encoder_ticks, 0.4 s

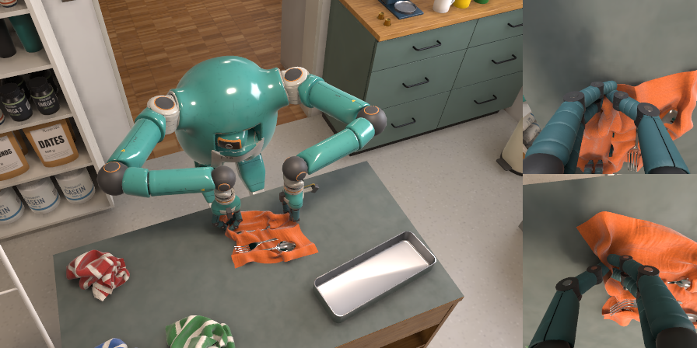R joints 113 64 -75 117 98 -87 -12, 440 -124 882, -1 0 -100, -1 100 0, 0, tips 0 -8 146, 12 4 147, -12 6 147. L joints 117 55 -79 107 -82 86 76, 470 80 881, -1 0 -100, 100 -3 -1, 0, tips 0 2 145, 12 2 145, -12 -3 147. Torso joints 382. Base. Camera 1274 -280 2101, -62 20 -76, 32 95 -1
3330,2774,1194,3384,3161,1055,1913,0,0,-8,146,12,4,147,-12,6,147,3379,2674,1146,3269,1118,3025,2914,0,0,2,145,12,2,145,-12,-3,147,382,0,0,2048

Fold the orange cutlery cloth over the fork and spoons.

3324,2795,1198,3392,3163,1054,1901,0,0,16,133,12,-16,137,-12,-14,137,3375,2696,1149,3284,1120,3027,2908,0,0,-18,132,12,15,138,-12,15,138,382,0,0,2048
